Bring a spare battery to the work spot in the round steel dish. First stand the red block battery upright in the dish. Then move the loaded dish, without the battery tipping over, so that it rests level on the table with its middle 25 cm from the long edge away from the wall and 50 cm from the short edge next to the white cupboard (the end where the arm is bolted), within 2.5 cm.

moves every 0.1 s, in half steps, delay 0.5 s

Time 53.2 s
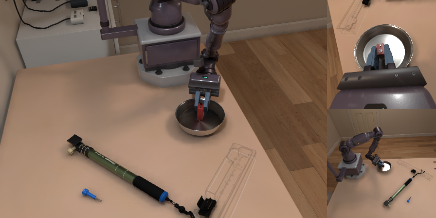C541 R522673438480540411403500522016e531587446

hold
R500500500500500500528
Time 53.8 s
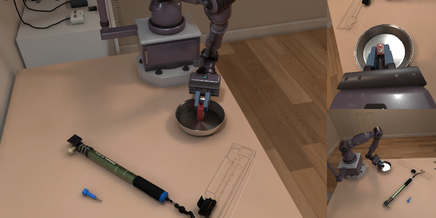C541 R522673438480541411403500522016e531587447

R500498500
R500494500
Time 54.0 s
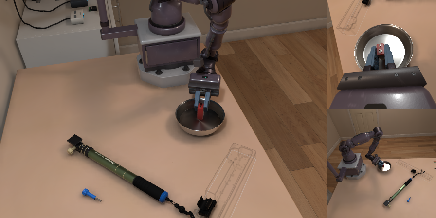C541 R522673438480541411403500522037e531587447

R502480506504498500500
R507464512510498503500
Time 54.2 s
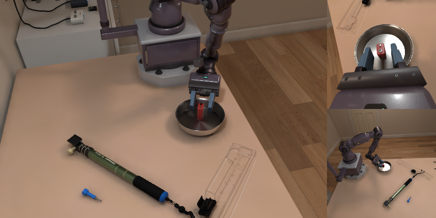C541 R522673438480541411403500522044e531587447

R519450513514500509500
R530448510517498513500
R538470502523486513500
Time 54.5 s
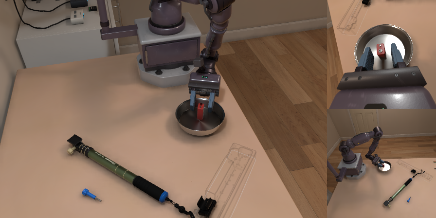C541 R522673438480541411403500522044e531586447

R540494494531474514500
R547510488533470518500
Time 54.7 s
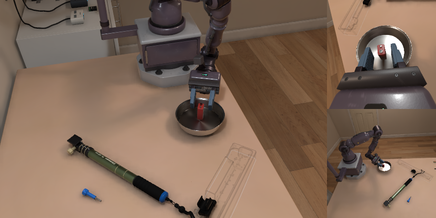C541 R523669440480543412402499521044e530581448

R551514485531472522500
R549512485527478519500e491484510
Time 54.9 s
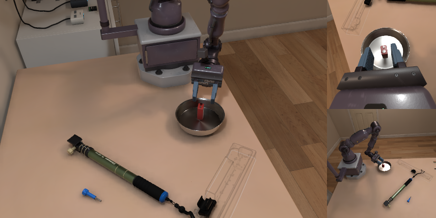C541 R526663441478548415402493521044e529572452

R539508488521486517500
R522506491513492511500
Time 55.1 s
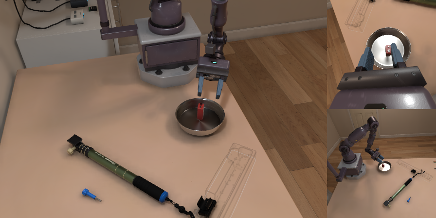C541 R530662441483556419402486511044e526565455

R512504495506496506500
hold
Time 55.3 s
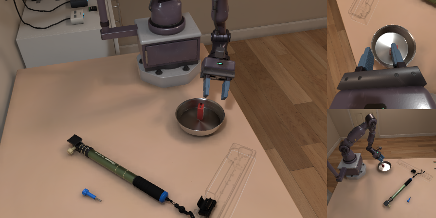C541 R535664439487564424403477498044e525562456

R502500500
R500500500500500500500
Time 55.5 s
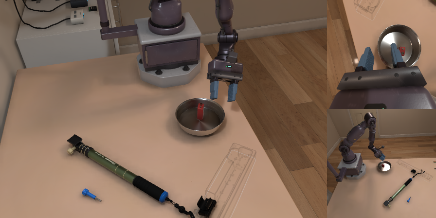C541 R540665438486569429405472491044e524561457

hold
R498504498
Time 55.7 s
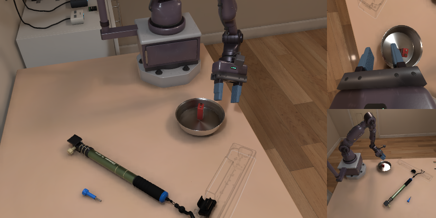C541 R541665437486571431405470489044e525561457

R494520494
R489536489
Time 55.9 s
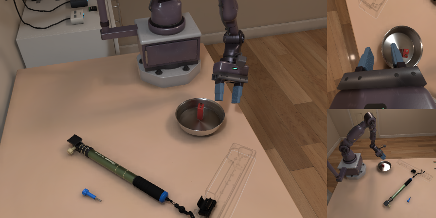C541 R541665437485571431406469488044e525561457

R487542489
R489540489
R490532491
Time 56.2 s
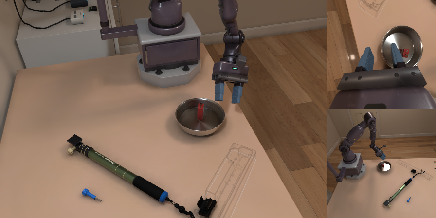C541 R541666437485571431406469488044e525561457

R492522494
R496512496
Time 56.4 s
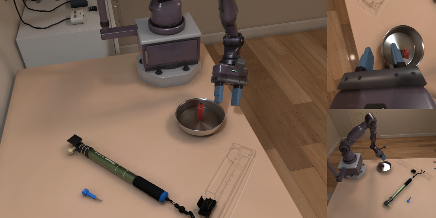C541 R540669436485571431406469488044e526564455

hold
R500500500
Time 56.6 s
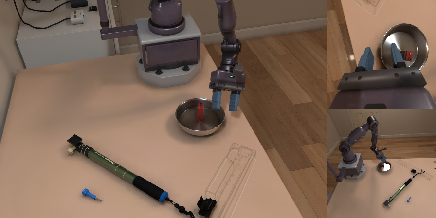C541 R539674435485571431406469488044e526569452

hold
R500500500500500500460
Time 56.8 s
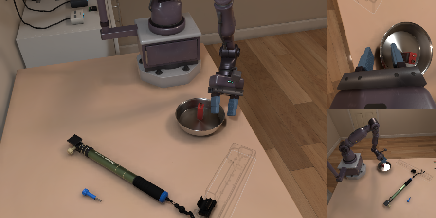C541 R538676434485571431406469488044e527571451

R500500500500500500460
R500500500500500500460
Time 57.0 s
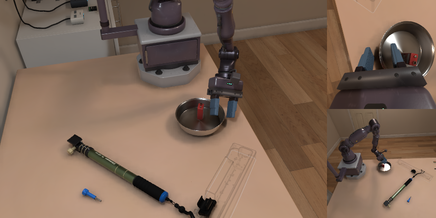C541 R538677434485571431406469488044e527571451

hold
hold
hold
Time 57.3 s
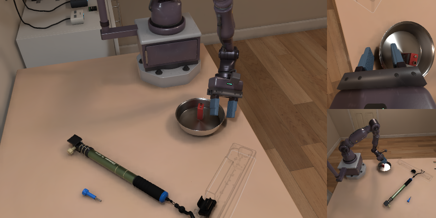C541 R538677434485571431406469488041e527571451

R500496500
R500482500500500500500
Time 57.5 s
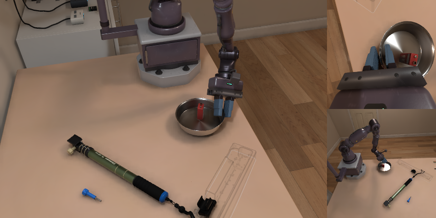C541 R538677433485570431406469489007e527571451

R496468498
R477458489
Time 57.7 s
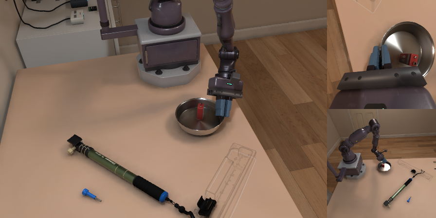C541 R538677433485571431406469488007e527571451

R455460478
R432472468
R420490462e438484491
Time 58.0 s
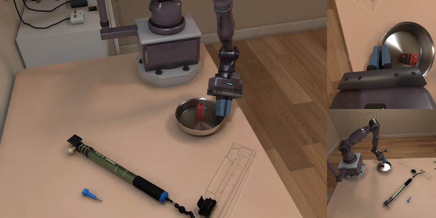C541 R538676434486571431406469488007e526570451

R416504462
R428516466
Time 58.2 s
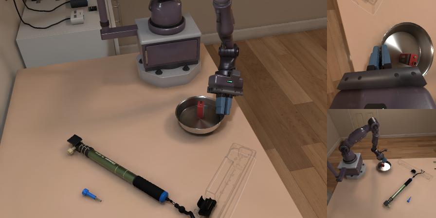C541 R537673433486571431405470488007e523565453

R453528479
R478536491
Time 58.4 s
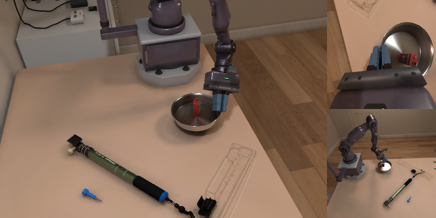C541 R532669430486571431405470488007e518561454

R494530498
R500520500
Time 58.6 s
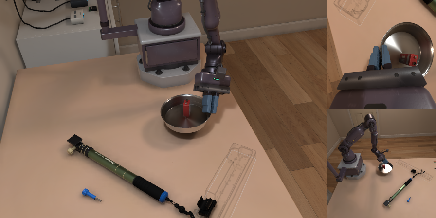C541 R523668426486571431405470488007e511561452

R500510500
hold
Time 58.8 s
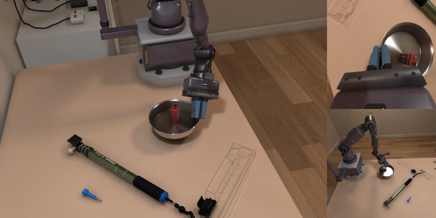C541 R516671422486571431405470488007e507564449

hold
R500500500500500500540
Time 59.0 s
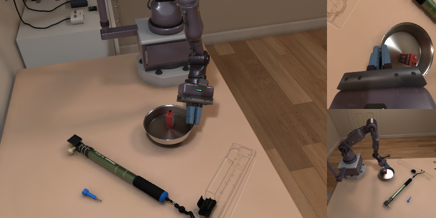C541 R514675422486571431405470488007e507567447

R500502500500500500540
R500500500500500500533
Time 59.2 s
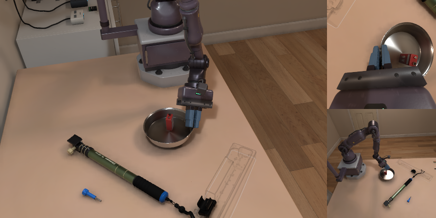C541 R514677422486571431406469488007e508569446

hold
hold
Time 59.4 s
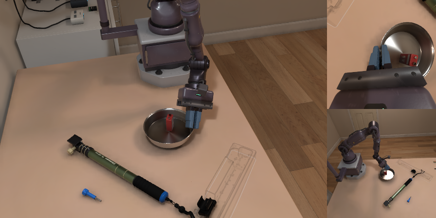C541 R514677422485571431406469488007e508569446

hold
hold
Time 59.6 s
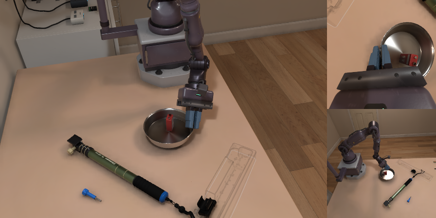C541 R514677422485571431406469488028e508569446

R504490504
R508474508
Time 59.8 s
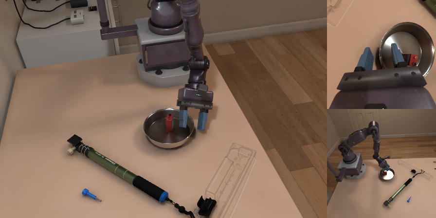C541 R514677422485570431406469488047e508569446

R513450513
R517430515
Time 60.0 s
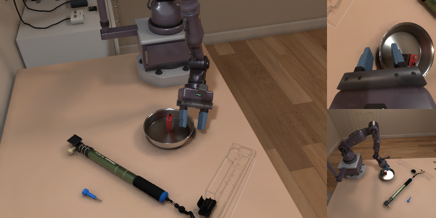C541 R514677422485571431406469488047e508569446

R513422511
R508426504
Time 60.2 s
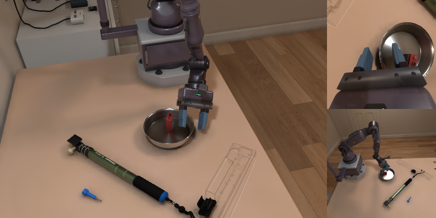C541 R514677422485571431406469488050e508568447

R504440500
R502460500
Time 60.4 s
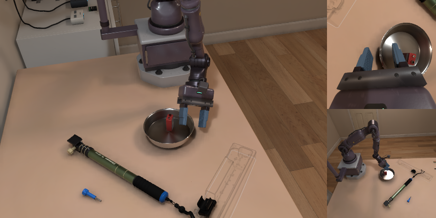C541 R515673423485571431406469488050e508563450

R500478500
hold
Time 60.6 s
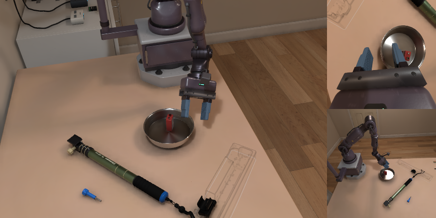C541 R517665425485571431406469488050e508555457

hold
hold
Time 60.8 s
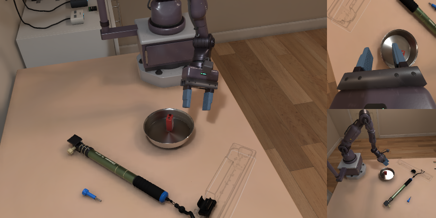C541 R518657425485571431406469488050e508548463

hold
hold
